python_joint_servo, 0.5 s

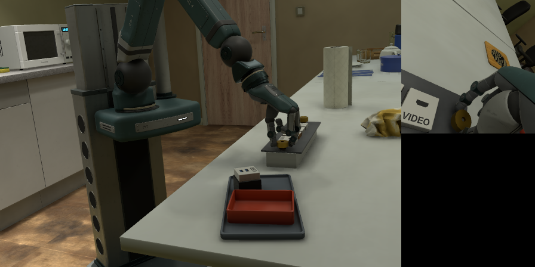R joints -10 21 117 5 0, 583 103 59, 0 0 -100, 99 16 0, 6, tips 3 31 124, 27 60 125, 7 44 70. Torso joints 470. Base. Camera 1216 -566 318, -80 55 -24, 58 81 -8
arm.servo_j([-0.166, 0.364, 2.049, 0.085, 0.005])
arm.gripper.move(0.006)
arm.move_thumb(0.003, 0.031, 0.124)
arm.move_index(0.027, 0.060, 0.125)
arm.move_middle(0.007, 0.044, 0.070)
torso.move(0.470)
base.move(0.000, 0.000, 0.000)

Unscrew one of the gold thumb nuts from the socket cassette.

arm.servo_j([-0.167, 0.364, 2.049, 0.085, 0.006])
arm.gripper.move(0.010)
arm.move_thumb(0.001, 0.027, 0.124)
arm.move_index(0.028, 0.065, 0.126)
